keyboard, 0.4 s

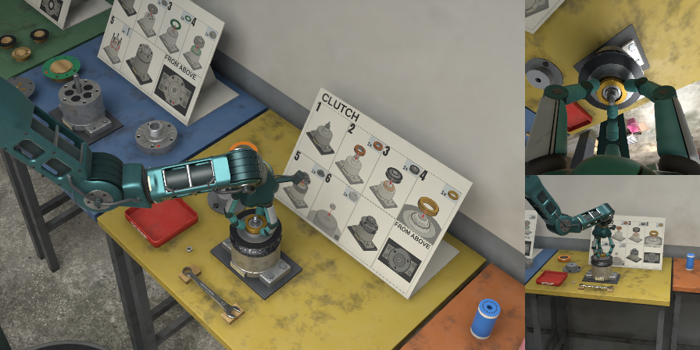R -15 1216 1026, 0 100 -1, -32 -1 -95, 41, tips 0 -30 152, 25 14 152, -24 14 152. Camera 2177, 0 72 69, 100 0 0

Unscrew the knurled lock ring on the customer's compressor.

> d1 w1 q45 x15 index 0 -1 0 middle 0 0 1
